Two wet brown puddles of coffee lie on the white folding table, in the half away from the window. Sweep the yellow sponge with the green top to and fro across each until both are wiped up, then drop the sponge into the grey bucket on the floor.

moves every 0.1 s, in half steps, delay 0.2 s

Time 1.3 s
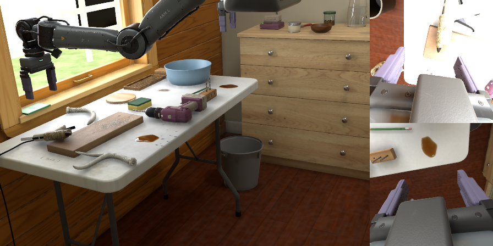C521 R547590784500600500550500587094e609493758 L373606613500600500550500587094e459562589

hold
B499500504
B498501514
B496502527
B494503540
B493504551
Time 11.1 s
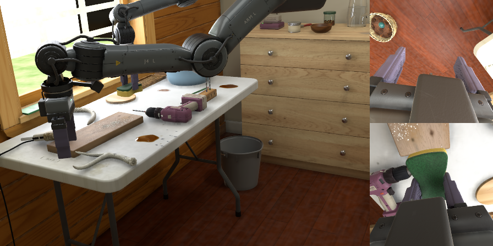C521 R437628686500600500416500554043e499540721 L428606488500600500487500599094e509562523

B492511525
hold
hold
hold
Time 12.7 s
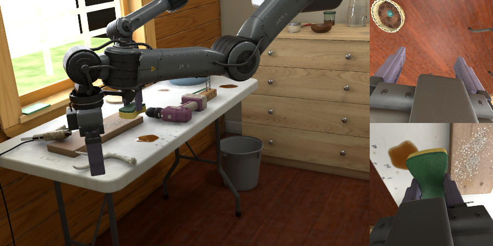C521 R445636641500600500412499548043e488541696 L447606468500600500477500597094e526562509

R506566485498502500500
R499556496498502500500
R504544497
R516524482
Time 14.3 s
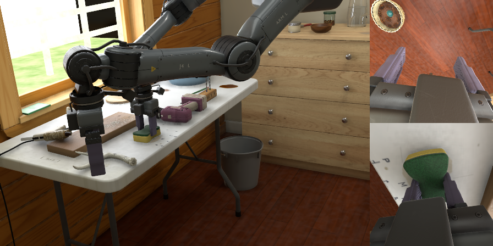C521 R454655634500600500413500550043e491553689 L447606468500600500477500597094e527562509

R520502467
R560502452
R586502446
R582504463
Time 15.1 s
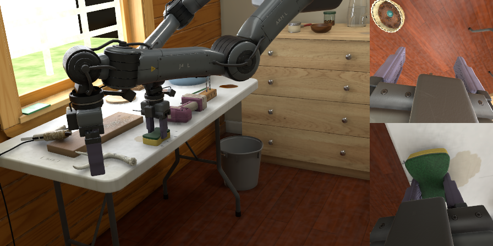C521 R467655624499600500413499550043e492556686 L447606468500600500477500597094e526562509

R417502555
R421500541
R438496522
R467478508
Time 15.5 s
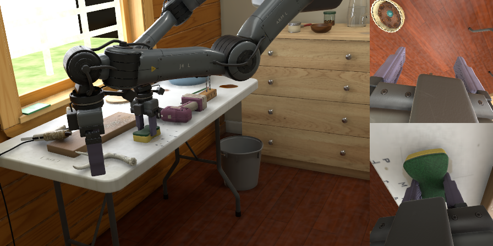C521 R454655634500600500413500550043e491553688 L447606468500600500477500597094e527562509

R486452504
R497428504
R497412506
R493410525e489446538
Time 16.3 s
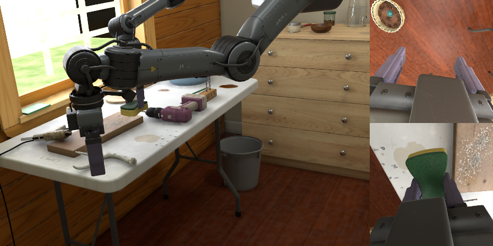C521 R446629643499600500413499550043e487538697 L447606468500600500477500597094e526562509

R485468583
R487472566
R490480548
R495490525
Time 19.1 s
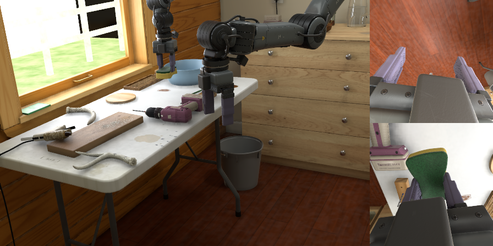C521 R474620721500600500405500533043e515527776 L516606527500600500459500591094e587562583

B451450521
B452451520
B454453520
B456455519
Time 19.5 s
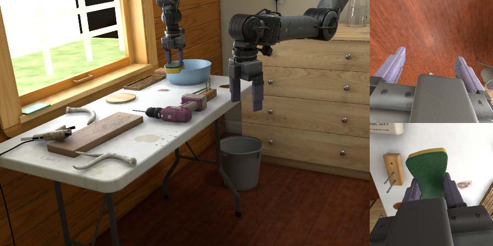C521 R484620744500600500403500525043e520527799 L540606553500600500453500588094e604562610

B458457518
B460459517
B462462516
B465466514
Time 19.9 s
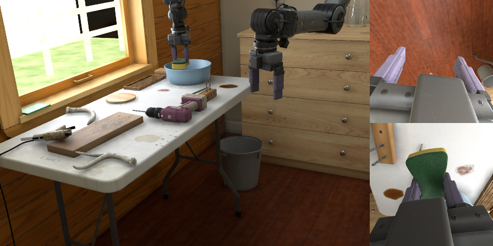C521 R490620762500600500402500520043e523527819 L557606575500600500447500585094e618562636

B469469513
B473472512
B476476510
B479480508
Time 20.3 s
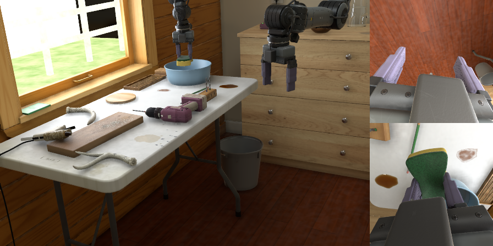C521 R494620776500600500401500515043e525527835 L569606592500600500444500583094e628562657

B483484507
B488488505
B492492503
B497496502
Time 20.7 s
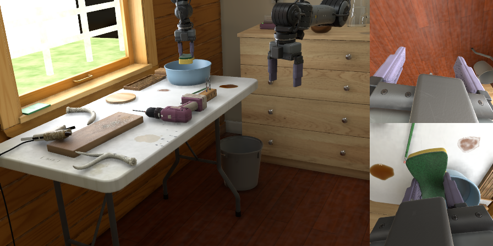C521 R496620784500600500401500513043e525527845 L576606602500600500442500581094e633562670

hold
hold
hold
hold
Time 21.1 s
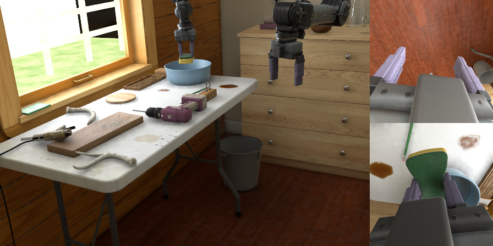C521 R496620785500600500401500512043e525527847 L577606604500600500441500581094e635562672

R525504503500504500500
R553508505500508500500
R578512508500512500500
R592514508500514500500
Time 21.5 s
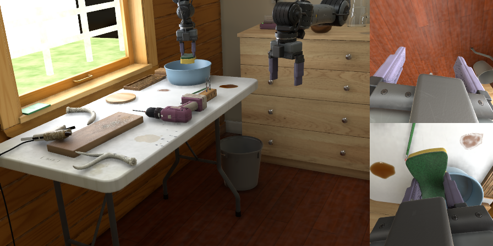C521 R500620785500600500401500515043e525527848 L577606603500600500441500581094e634562672

R600516509500514500500
R602520509500516500500
R594534510500518498500
R584554509500520498500
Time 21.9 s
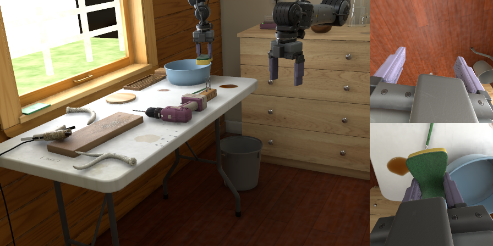C521 R520623787499600500403499525043e528530855 L577606604500600500441500581094e634562672

R561574506500522500500e509534493
R541588503500522500500e508538485
R518588502500520500500
R506580501500516500500
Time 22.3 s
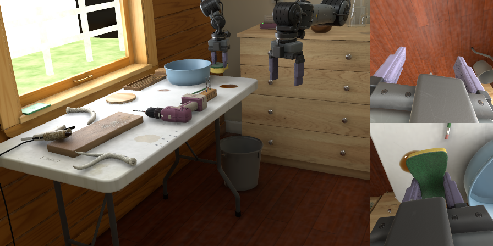C521 R537637789500600500409500540043e531536856 L577606604500600500441500581094e634562672

R500564500500510500500
R501548496
R516526484498502500500
R536508469
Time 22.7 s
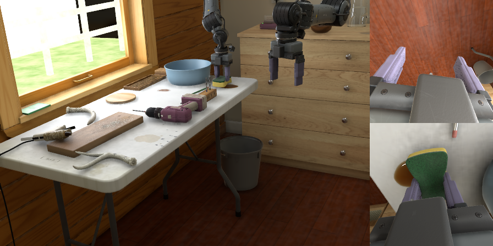C521 R538653789500600501413500550043e533544852 L577606604500600500441500581094e634562672

R566504453
R588504446e502532451
R581502459
R560502480
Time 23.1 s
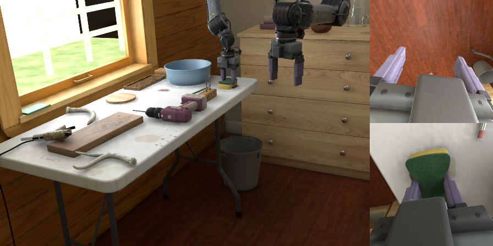C521 R548655781499600500414500550043e534549847 L577606604500600500441500581094e634562672

R519502508
R478502529
R440502546
R417502555
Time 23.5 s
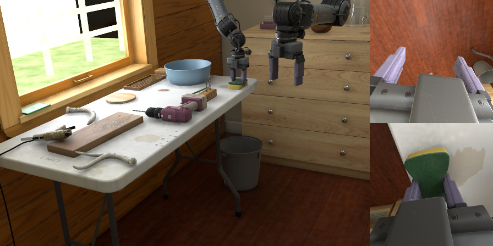C521 R556655779500600500414500550043e534553842 L577606603500600500441500581094e634562672

R419500543
R441500524
R481502494
R523502473e494508472
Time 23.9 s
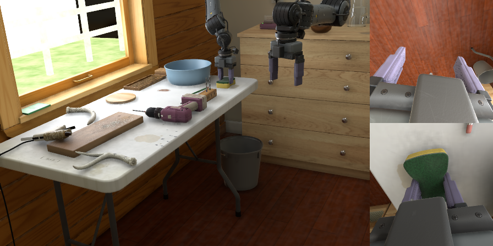C521 R541655788500600500414500550043e534547851 L577606604500600500441500581094e634562672

R561502456
R584502447
R581502459
R560502480
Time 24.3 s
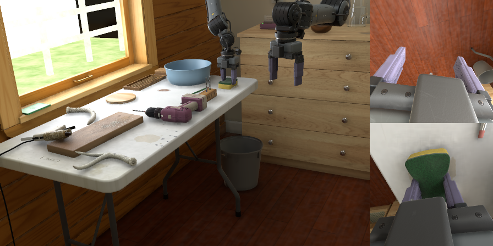C521 R548655781500600500414500550043e533549847 L577606604500600500441500581094e634562672

R519502508
R478502529
R442502548
R417502555
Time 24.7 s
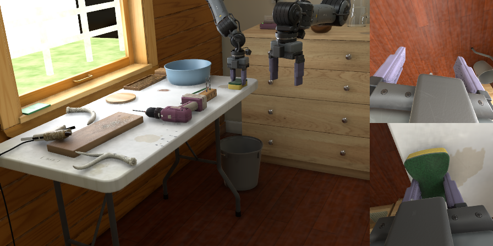C521 R556655779500600499414500550043e535553842 L577606603500600500441500581094e634562672

R419500543
R437500524
R465502511
R487502506
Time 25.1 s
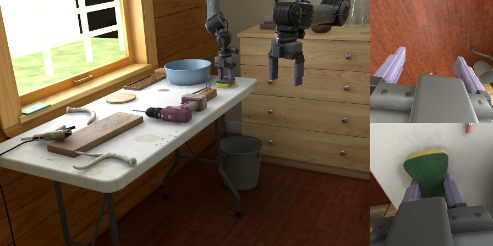C521 R541655788500600500414500550043e534547851 L577606604500600500441500581094e634562672

hold
hold
R500478514e495482511
R506454528
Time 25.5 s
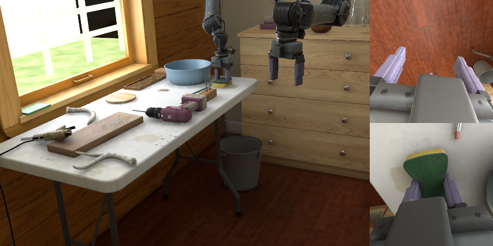C521 R538655788500600499413501550043e534546852 L577606604500600500441500581094e634562672

R512442547
R523442566502500502500
R529462585506500503500
R533486599506500503500
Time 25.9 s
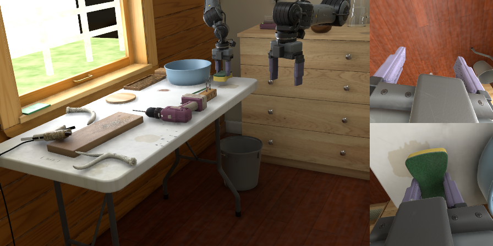C521 R540646796500600500414500550043e534540859 L577606604500600500441500581094e634562672

R534500602506500503500
R534502604506500503500
R534504602506500503500
R534504602505500505500
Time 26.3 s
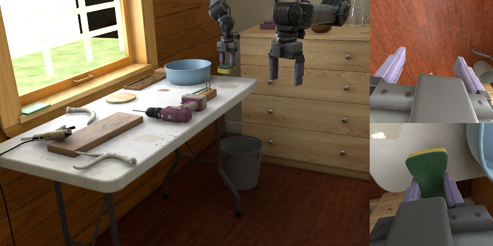C521 R548642818497600505414495550043e540531874 L577606604500600500441500581094e634562672

R534502602505500505500
R534502604506500503500
R534504602506500503500
R534506602507500505500
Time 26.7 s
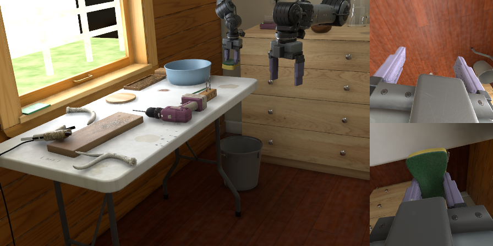C521 R555643841493599509414490550043e549520887 L577606604500600500441500581094e634562672

R533520601507500505500
R530538593507500505500
R524562572505500505500
R517584552504500503500
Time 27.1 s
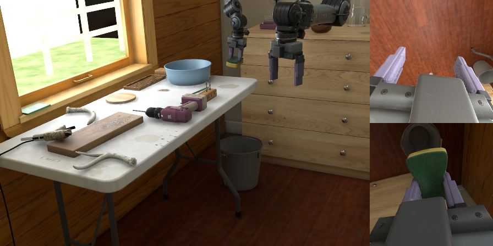C521 R563647864490598515414484549043e555511892 L577606604500600500441500581094e634562672

R510596531504500503500
R506602513504500503500e481598460
R503606506504500503500
R498606500504500503500
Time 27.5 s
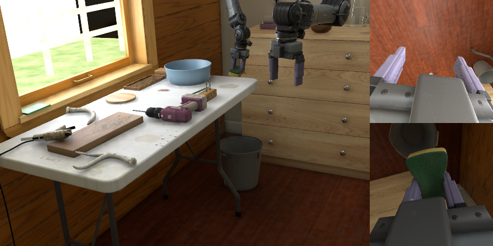C521 R566666874487597518415480549043e553524889 L577606604500600500441500581094e634562672

R504604503504500501500
R503604504504500503500
R501604504504500503500
R503604504504500503500e536594437
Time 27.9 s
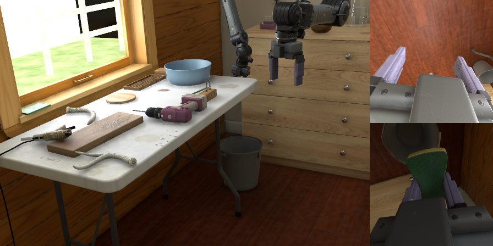C521 R566690875485597521415476547043e552547878 L577606604500600500441500581094e634562672

R503602504504500503500
R500596502504500503500
R501580504
R501558504502500502500
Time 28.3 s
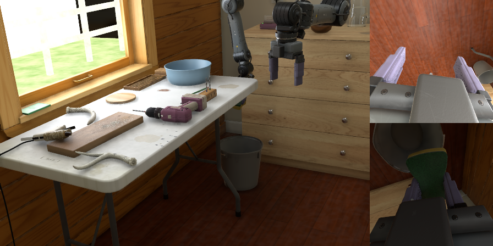C521 R566713875482595524416473547043e561568865 L577606604500600500441500581094e634562672

R497528504
hold
R496498503
hold
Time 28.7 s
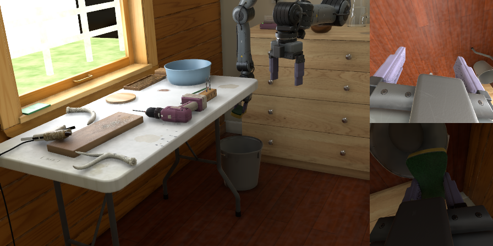C521 R567724876482595525416472546043e573581854 L577606603500600500441500581094e634562672

hold
hold
hold
R500504500 L500504500
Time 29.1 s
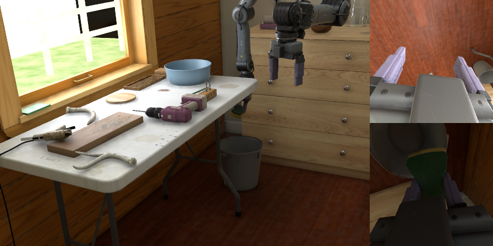C521 R567724876482595525416471546043e573581855 L577606604500600500441500581094e634562672

R500514500e499516496 L500514500e500514500
R500528500e494528499 L500528500e500530500
R498540502e500542498 L500542500e500540500
R499550504e517552490 L500550500e502542500
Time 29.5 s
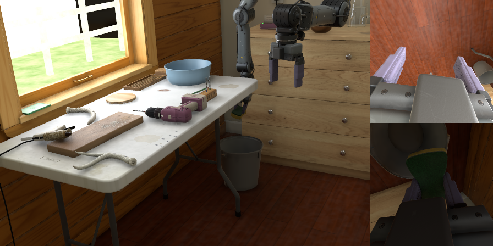C521 R567726876482595525416471546043e574583854 L577609604500600500441500581094e635563672

R502550500e517552488 L502548500e502542500
R504542497e505542495 L502542500e500540500
R498534500e495534505 L498534500e500538500
R496538501e498538502 L498538500e500538500
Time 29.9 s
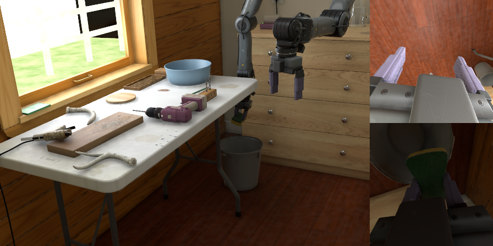C521 R567737876482595525416471546043e576593852 L577619604500600500441500581094e635572673

R498540500e498540500 L500538500e500540500
R502538500e496538503 L502538500e500540500
R500538500e498538502 L500538500e500538500
R498538502e500540500 L498540500e500540500
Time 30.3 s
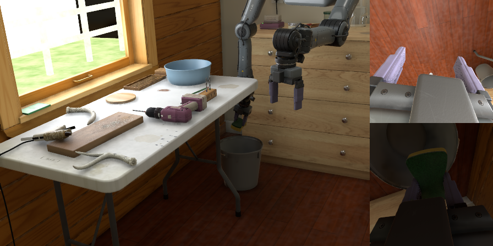C521 R566744876482595525416471546043e576602852 L577627604500600500441500581094e635581673

R502534500e489534508 L500534500e500540500
R500520500e478520515 L500520500e498532500
Re487506510
hold
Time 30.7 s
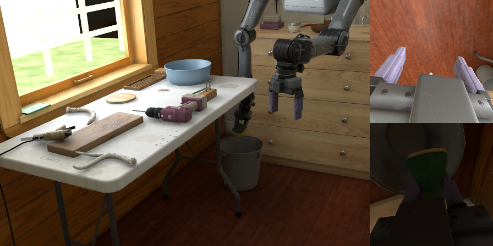C521 R567753876481595525416471546043e575610853 L577636604500600500441500581094e635590672

hold
hold
hold
hold
